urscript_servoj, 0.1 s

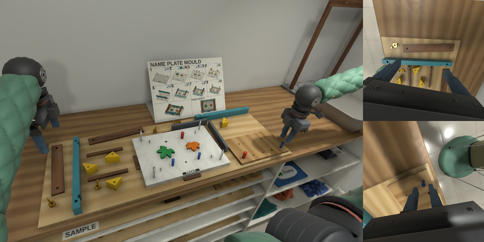R joints 124 48 -117 142 -76 73 4, 474 -144 90, 0 0 -100, -99 14 0, 27. L joints 139 88 -123 96 93 -105 -90, 608 751 184, 0 0 -100, 99 -15 0, 110. Torso joints 484. Camera 26 570 647, 73 -33 -60, -35 -93 9
servoj([2.1700, 0.8450, -2.0340, 2.4707, -1.3218, 1.2716, 0.0724]) # right
rq_move(193) # right
servoj([2.4317, 1.5307, -2.1497, 1.6786, 1.6306, -1.8369, -1.5788]) # left
rq_move(0) # left
set_torso([0.484])

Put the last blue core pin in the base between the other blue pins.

servoj([2.1676, 0.8422, -2.0423, 2.4738, -1.3353, 1.2647, 0.0784]) # right
